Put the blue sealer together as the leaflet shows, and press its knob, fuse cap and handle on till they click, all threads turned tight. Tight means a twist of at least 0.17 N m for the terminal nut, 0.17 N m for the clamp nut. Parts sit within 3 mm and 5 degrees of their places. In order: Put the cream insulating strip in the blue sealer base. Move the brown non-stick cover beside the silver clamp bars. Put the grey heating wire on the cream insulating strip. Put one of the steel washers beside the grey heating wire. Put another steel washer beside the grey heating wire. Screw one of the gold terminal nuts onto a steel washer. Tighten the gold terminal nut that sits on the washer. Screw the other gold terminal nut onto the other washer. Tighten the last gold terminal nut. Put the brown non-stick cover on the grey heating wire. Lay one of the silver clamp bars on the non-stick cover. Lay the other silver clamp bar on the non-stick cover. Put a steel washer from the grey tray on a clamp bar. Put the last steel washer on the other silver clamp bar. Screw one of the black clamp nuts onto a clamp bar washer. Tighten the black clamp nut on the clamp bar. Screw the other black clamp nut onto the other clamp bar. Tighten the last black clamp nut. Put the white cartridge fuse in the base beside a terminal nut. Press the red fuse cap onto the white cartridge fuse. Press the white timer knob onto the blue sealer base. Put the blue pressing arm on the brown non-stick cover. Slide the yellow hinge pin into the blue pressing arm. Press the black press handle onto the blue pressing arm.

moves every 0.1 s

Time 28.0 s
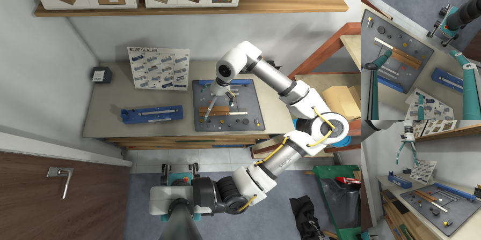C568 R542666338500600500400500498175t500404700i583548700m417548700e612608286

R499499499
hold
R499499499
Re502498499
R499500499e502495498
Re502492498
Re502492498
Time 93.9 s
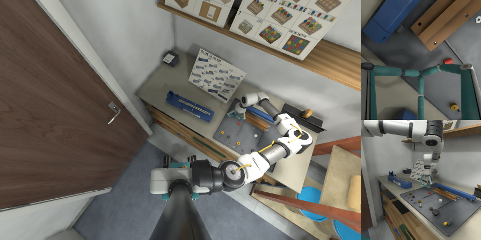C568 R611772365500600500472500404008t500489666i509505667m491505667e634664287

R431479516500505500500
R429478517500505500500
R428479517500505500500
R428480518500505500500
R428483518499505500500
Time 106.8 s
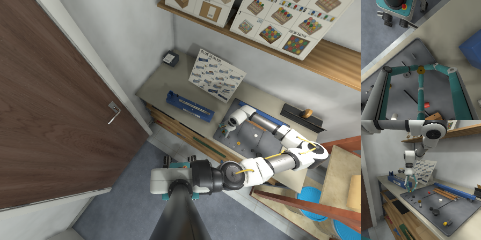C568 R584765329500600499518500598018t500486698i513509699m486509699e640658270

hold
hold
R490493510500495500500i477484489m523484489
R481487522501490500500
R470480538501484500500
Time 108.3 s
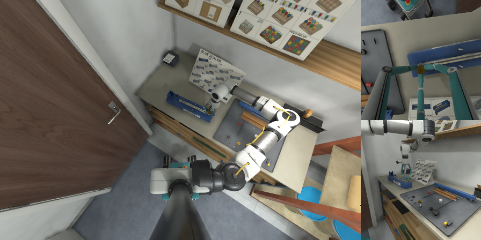C568 R557751365500600501466499594018t500485698i513508699m486508698e622656308

hold
hold
hold
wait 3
R499499499500497500500
R499499499500495500500
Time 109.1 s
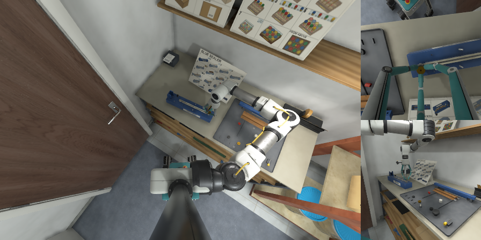C568 R557752365500600501465499594018t500485698i513508699m486508698e622657308

R499500499500493500500
R499500499500492500500
R499500498500492500500t500518494m522483490
R499500498500492500500
R499500498500493500500
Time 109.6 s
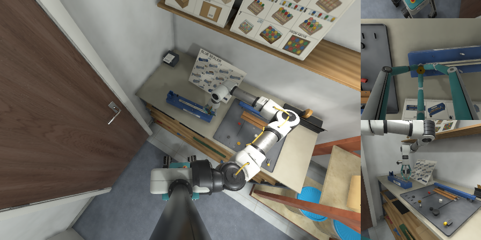C568 R557752365499600501454499589018t500485699i513508699m486507699e622657308

R499502499500494500500
R499503499
R498504499
R498504499
R499504499
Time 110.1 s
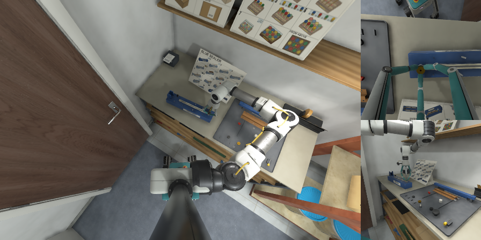C568 R557754365499600501450499586018t500485699i513508698m486507699e622658309

R499503499i479483490m523485490
hold
hold
hold
hold
R499499499500517500500
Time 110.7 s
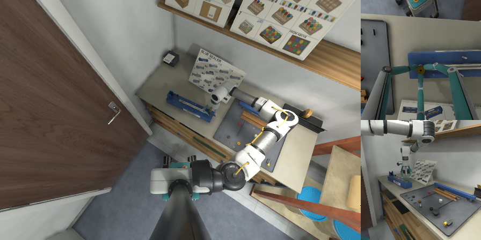C568 R557755365499600501451499587018t500485699i513508699m486507698e622658309

R499499499500535500500
R499499498500554500500e501500499
R499499498500564500500
R499499498500570500500m521483489
R499500499500572500500
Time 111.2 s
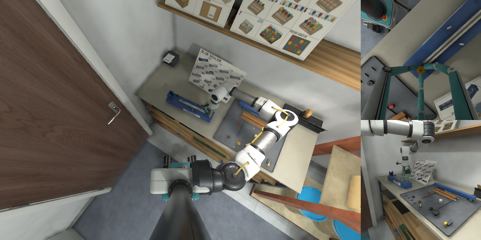C568 R557755365500600501532499595018t500485699i514507699m487508698e622658309

R499499499500573500500e500501500
R498499499500573500500
R498499499500573500500i476485489m520482490
R498499499500573500500
R498499499500573499500
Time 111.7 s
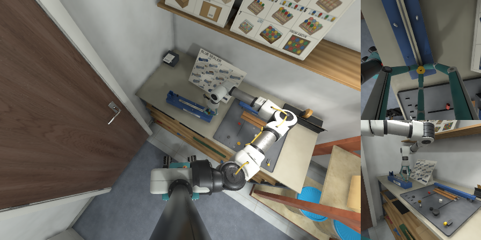C568 R557755365501600500599499516018t500485699i514507699m487508698e621659309

R499499499500573499500e500501500
R499499499500573499500
R499499499501573500500
R499499499500573500500
R499499499500573500500e501503498
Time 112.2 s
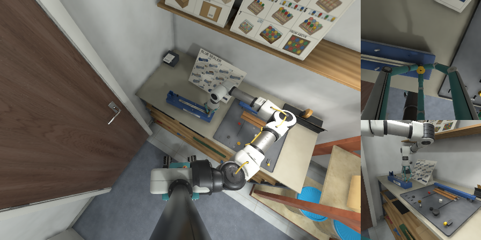C568 R557755365500600499560499420018t500485699i514507699m487507698e621660309

R499499499500574500500m519482490
R499499499500574499500
R499499499500573500500
R499499499500573500500e501502498
R499499499500573500500
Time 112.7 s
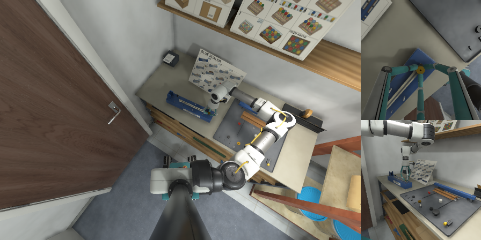C568 R556755365499600499456499410018t500484699i514507699m486507698e621662309

R499499499500573500500
R499499499500573500500
R499499499500573500500e503500497
R499499499500573500500
R499499499500572500500
